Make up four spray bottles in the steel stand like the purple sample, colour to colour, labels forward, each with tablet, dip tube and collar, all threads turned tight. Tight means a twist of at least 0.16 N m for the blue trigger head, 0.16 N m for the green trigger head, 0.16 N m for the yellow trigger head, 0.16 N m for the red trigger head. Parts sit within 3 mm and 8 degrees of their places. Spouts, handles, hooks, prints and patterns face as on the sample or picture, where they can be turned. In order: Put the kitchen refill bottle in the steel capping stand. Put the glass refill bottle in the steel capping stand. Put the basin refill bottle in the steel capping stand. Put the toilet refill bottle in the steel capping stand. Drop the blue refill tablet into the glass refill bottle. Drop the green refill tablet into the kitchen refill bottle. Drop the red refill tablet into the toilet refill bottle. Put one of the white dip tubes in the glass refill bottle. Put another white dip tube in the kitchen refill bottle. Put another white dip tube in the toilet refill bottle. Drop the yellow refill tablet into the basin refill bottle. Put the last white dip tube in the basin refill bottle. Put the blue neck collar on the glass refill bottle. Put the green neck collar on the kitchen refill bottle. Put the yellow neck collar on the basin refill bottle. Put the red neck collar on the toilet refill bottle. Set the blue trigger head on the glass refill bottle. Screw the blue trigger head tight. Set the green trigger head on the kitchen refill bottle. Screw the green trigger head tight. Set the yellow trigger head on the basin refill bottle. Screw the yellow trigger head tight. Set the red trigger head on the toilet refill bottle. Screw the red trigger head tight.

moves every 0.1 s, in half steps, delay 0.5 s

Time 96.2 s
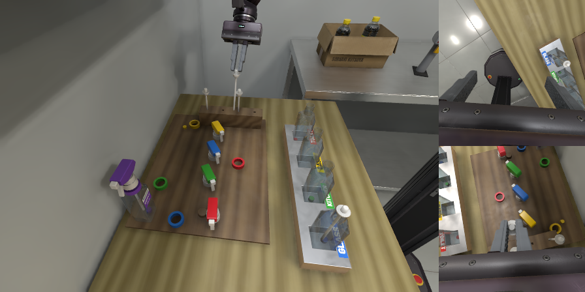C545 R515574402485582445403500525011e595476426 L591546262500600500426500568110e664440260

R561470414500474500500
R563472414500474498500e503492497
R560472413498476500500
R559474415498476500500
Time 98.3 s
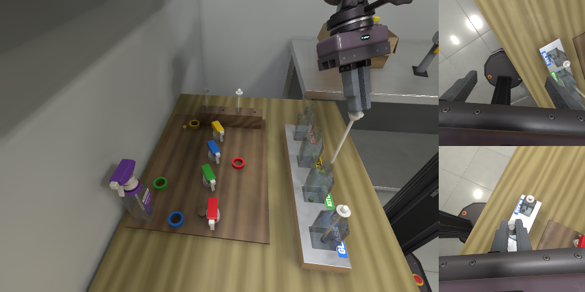C545 R563559331522582447407500462011e593470423 L591546262500600500426500568110e664440261

hold
R502502500
R502504501
R502506501
R502510501
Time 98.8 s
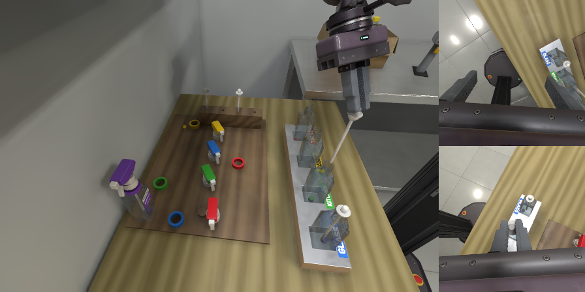C545 R562559331522582447407500462011e593470423 L591546262500600500426500568110e664440261

R504524501
R504542501
R504560499
R502572500
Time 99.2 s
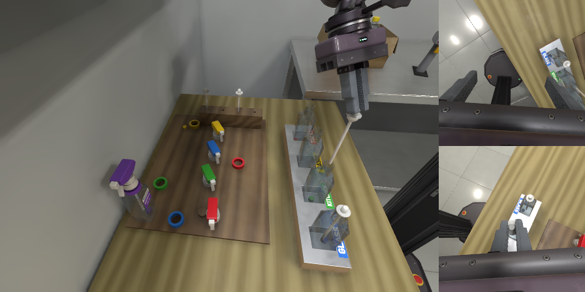C545 R562560331522582447407500462011e592471423 L591546262500600500426500568110e664440261

R502578501
R502576501
R504570501
R504560501
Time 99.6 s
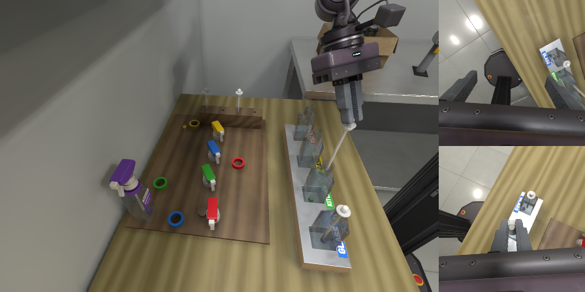C545 R562570331522582447408500462011e587473421 L591546262500600500426500568110e664440261

R504544501
R504530501
R504518501
R502508500
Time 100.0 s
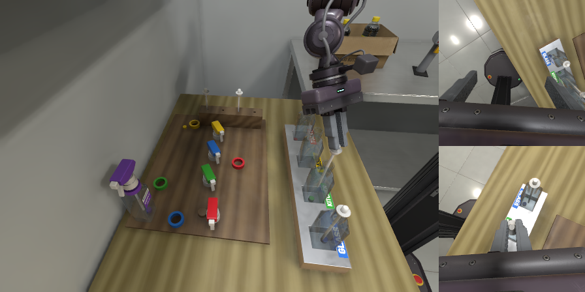C545 R562587331522582447408500462011e578480418 L590546262500600500426500568110e664440261

hold
hold
R502500501500500500515
hold
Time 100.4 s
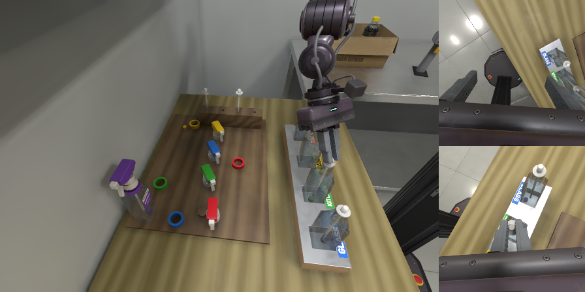C545 R562595331522582447407500462011e574484416 L591546262500600500426500568110e664440261

hold
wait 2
R504498499
hold
hold
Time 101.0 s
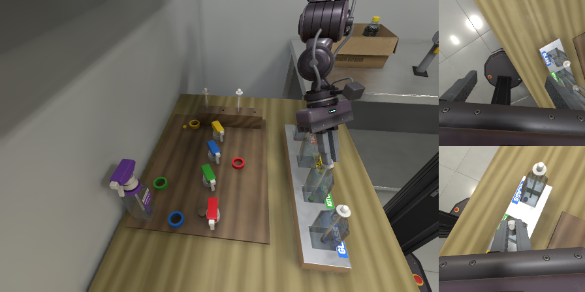C545 R562595331522582447407500462011e573484416 L591546262500600500426500568110e664440261

hold
R502484501
R499470504
R483464523500502500500e524482515
R464466544500508500500e531474515
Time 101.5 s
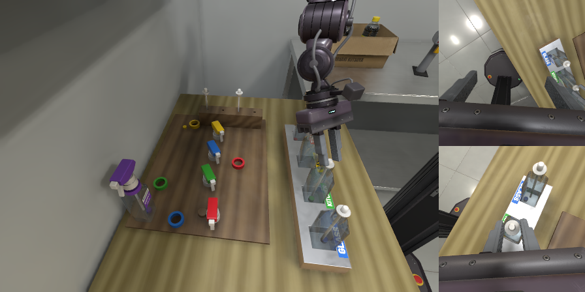C545 R562595331522582447407500462026e573484416 L591546262500600500426500568110e664440261

R448472565498518499500e534468514
R439478575496526499500
R435484576496532499500
R437488576496536499500
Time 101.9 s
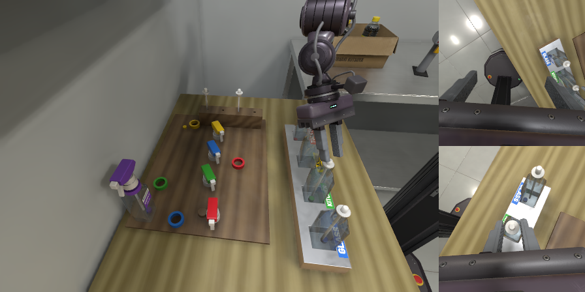C545 R560590333521582447407500463026e577481418 L591546262500600500426500568110e664440261

R437490578494536501500
R437492578494536501500
R439494577496538501500e520512515
R439496577496538501500e518518516
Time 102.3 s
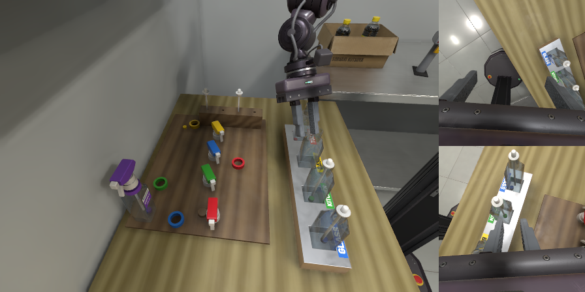C545 R547585349512580442402500481026e585474421 L591546262500600500426500568110e664440261

R437498578496536501500e511518512
R437498578496536501500e507522511
R439498577494536501500
R439500577495536503500
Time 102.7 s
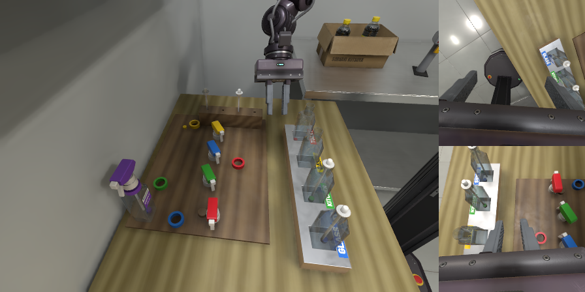C545 R532584366494578438400500509026e591473424 L591546262500600500426500568110e664440260

R439502577497536503500
R440504579497538503500
R440506579497538505500e496536507
R439506577497536505500e493540506
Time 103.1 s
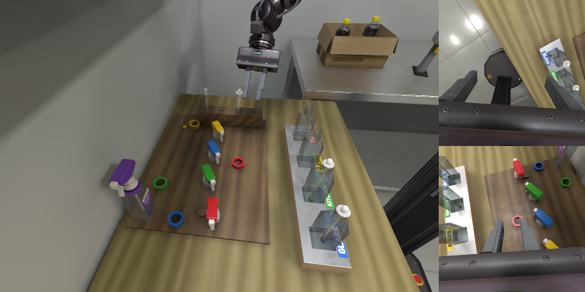C545 R517584384476575439407501537026e594477427 L591546262500600500426500568110e664440260

R439510577497534503500e484546502
R439516577499532502500
R447520567499522502500
R458524554500512502500
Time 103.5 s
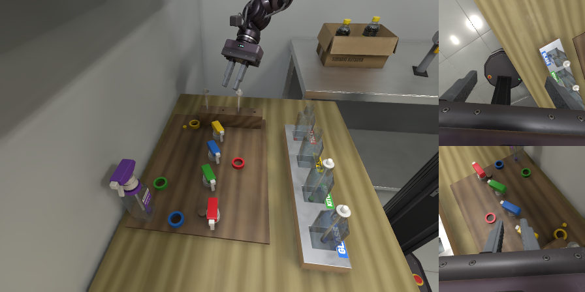C545 R503585402458573446421500561026e594484428 L591546262500600500426500568110e664440260

R477524533500506502500
R493522512
R503512503
hold
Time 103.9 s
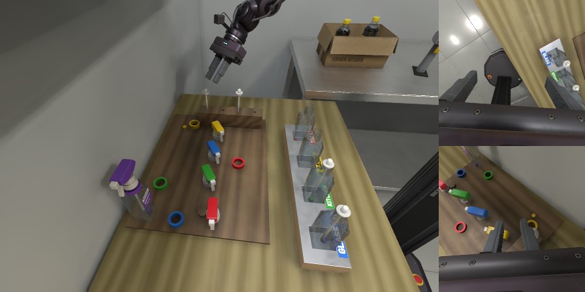C545 R489589419446571455437501577026e589494428 L591546262500600500426500568110e664440260

hold
hold
hold
hold
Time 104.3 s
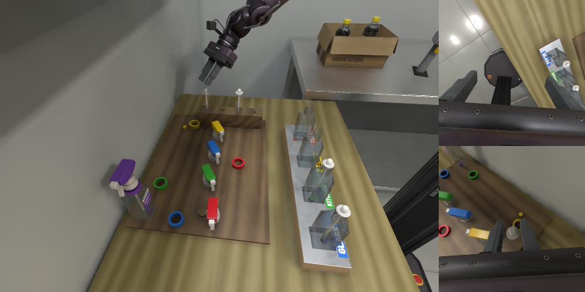C545 R485594423444571456439501579026e585499426 L591546262500600500426500568110e664440260

R504504499
R504510499
R504514499
R506518499
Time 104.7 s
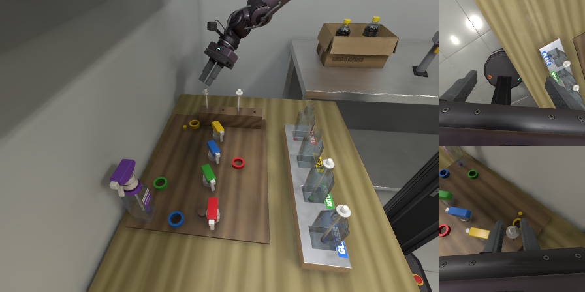C545 R486594423444571457439500579026e585499426 L591546262500600500426500568110e664440260

R506518499
R504514499
R504508499
hold
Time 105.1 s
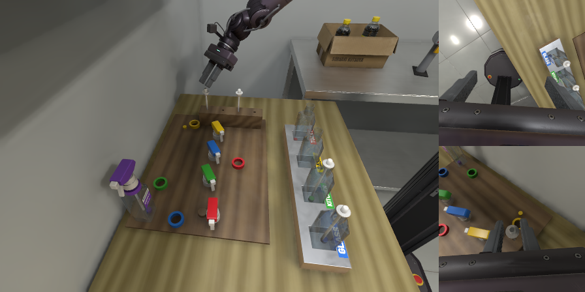C545 R486597423444571456439500579026e584501425 L591546262500600500426500568110e664440260

hold
hold
hold
hold
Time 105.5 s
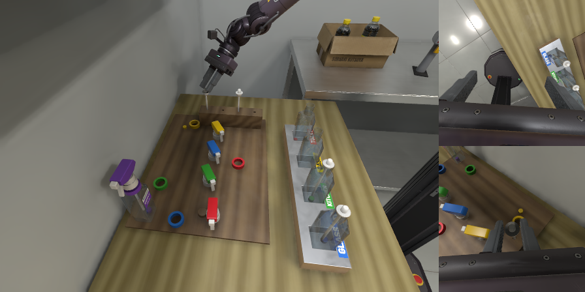C545 R486601423444571456439500579026e583504425 L591546262500600500426500568110e664440260

R506494499
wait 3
R506496499500500500483
hold
R504496499
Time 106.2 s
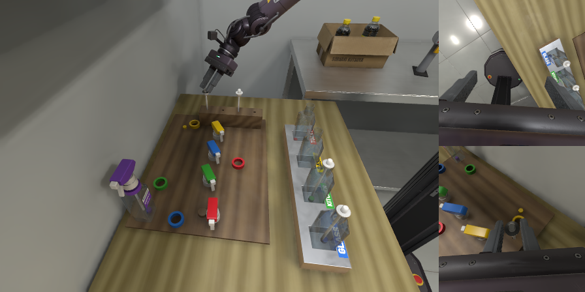C545 R486601423444571457439500579026e583503425 L591546262500600500426500568110e664440260

hold
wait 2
R504496499500500502497
hold
hold
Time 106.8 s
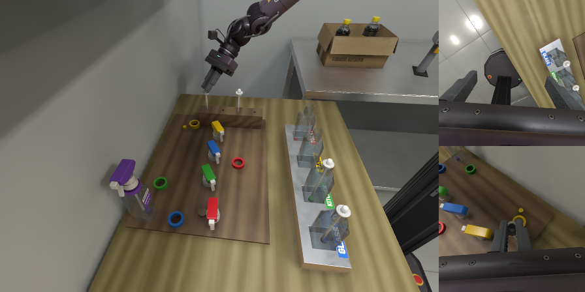C545 R486600423444571457439500579011e583503425 L591546262500600500426500568110e664440260

R504482499500500500496
R504466499
R506454500
R506444500
R504440499
R507442496
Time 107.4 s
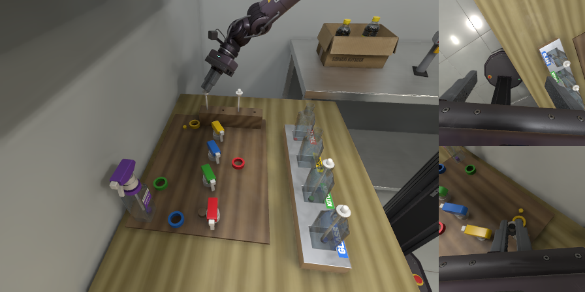C545 R486600423444570457439500579011e584502425 L591546262500600500426500568110e664440260

R521444486e530468511
R537448476500496500500
R563466465500490500500
R589486459500484500500
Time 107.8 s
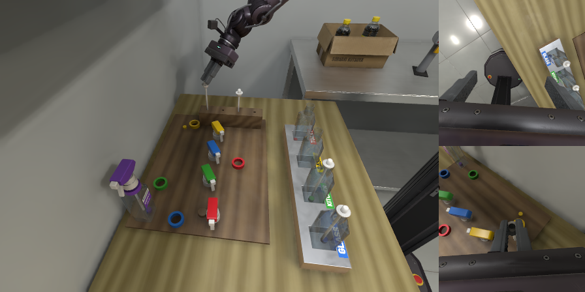C545 R486590423444571457439500579011e587494427 L591546262500600500426500568110e664440260

R598496463498482500500
R602500470498480500500e547474507
R604496478500480500500e548470502
R603486482500480498500e548462496
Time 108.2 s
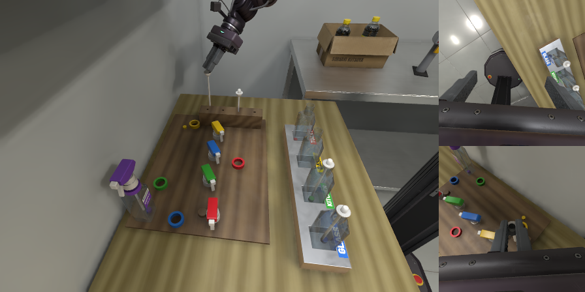C545 R492579419445571456437499578011e596485429 L590546262501600500426500568110e664440260

R600474481498480499500
R600466479498482500500
R597462476500482500500e526434471
R594458470500480500500e495416454
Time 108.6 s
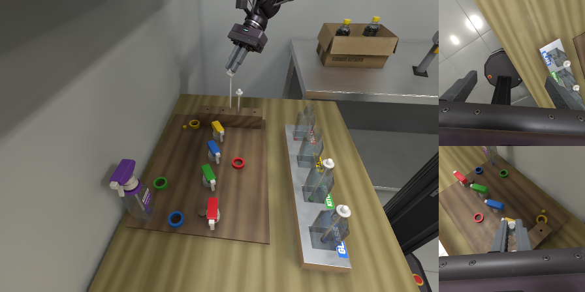C545 R513578411451571449427499569011e609477430 L591546262500600500426500568110e664440260

R589456467500480498500e459410436
R584456464498482499500e431416424
R583456462498482500500e420432419
R582458459498484500500e420450419
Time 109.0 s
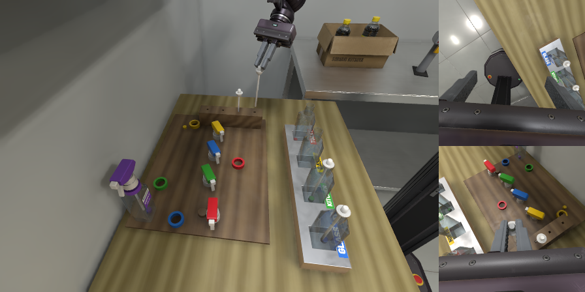C545 R535572407459571442418499558011e619464426 L591546262500600500426500568110e664440260

R575466461498488500500e431470433
R562476468498492500500e447486452
R538496480e460502479
R519514493e469514502
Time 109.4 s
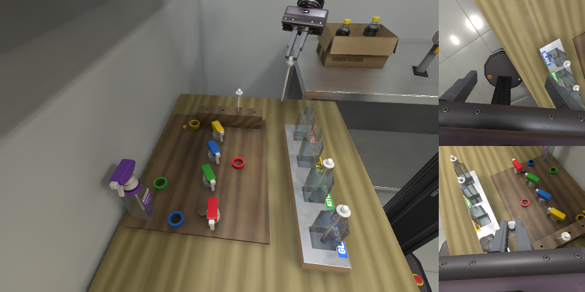C545 R554562399468571438411500545011e606444409 L591546262500600500426500568110e664440261

R508514500e481514507
hold
hold
hold
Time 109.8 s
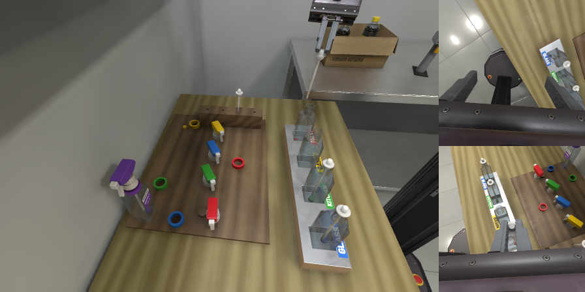C545 R569556391473571435408500538011e594440398 L591546262500600500426500568110e664440261

hold
hold
R502500501
R500502502
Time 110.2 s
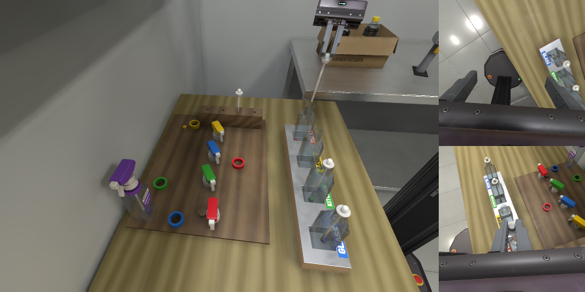C545 R569558391473571435408500538011e592442398 L590546263500600500426500568110e664440261

hold
hold
hold
R504500501
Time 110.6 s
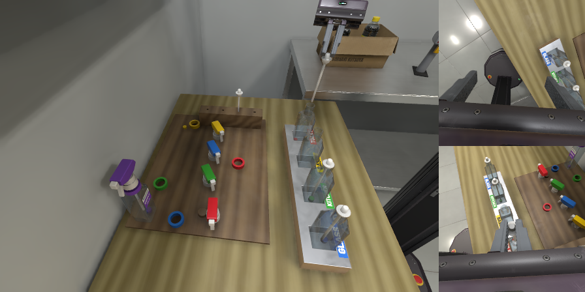C545 R569558390473571435408500538011e592442398 L591546262500600500426500568110e664440260

R504504501e484510500
R504508501e475514500
R504512501e474516502
R504528499e466530511
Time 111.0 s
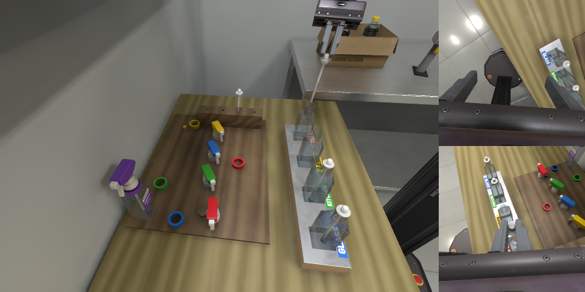C545 R569559391473571435408500538011e592442399 L591546262500600500426500568110e664440260

R504546499e458546521
R502562501e463556532
R502572501
R504576501
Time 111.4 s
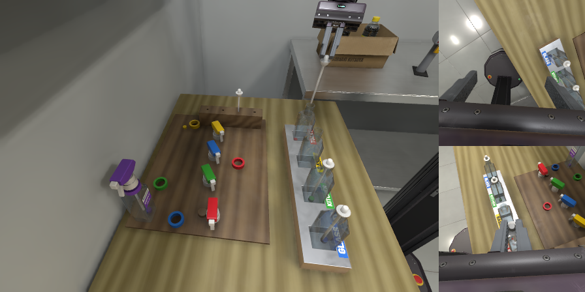C545 R569561391473571435408500538011e587445399 L591546262500600500426500568110e664440261

R504574501
R504568499
R504560499
R504544501
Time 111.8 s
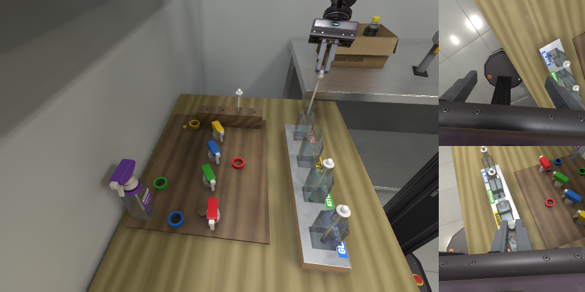C545 R569574391473570434408500538011e580457406 L591546262500600500426500568110e664440261

R502528500
R502516501
R504508501
R504502501
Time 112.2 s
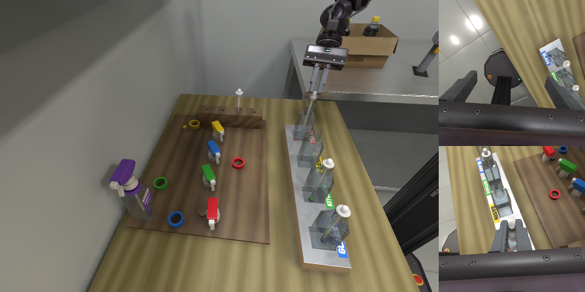C545 R569590391473570434408500538011e575471412 L591546262500600500426500568110e664440260

hold
hold
hold
R502500500500500500515
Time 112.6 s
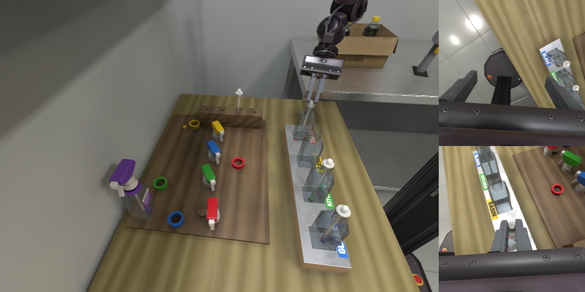C545 R569595391473571435408500538011e574476413 L591546262500600500426500568110e664440260

hold
hold
hold
hold
hold
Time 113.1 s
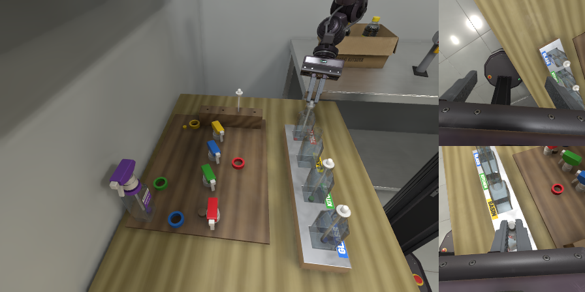C545 R569595391473571435408500538011e574476413 L591546262500600500426500568110e664440261

hold
hold
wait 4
R504484501500500500504
R501472504
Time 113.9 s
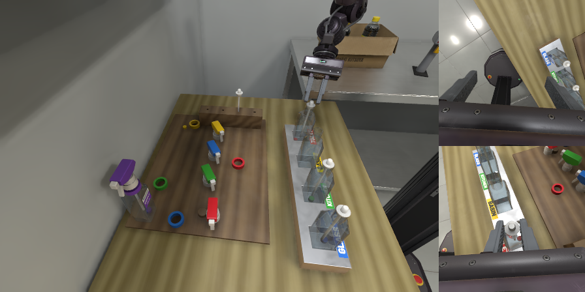C545 R569595391473571435408500538026e574476413 L591546262500600500426500568110e664440261

R485476524500502500500
R471486547502506500500
R455498565504514499500
R441510577504522499500
R435518578505528497500
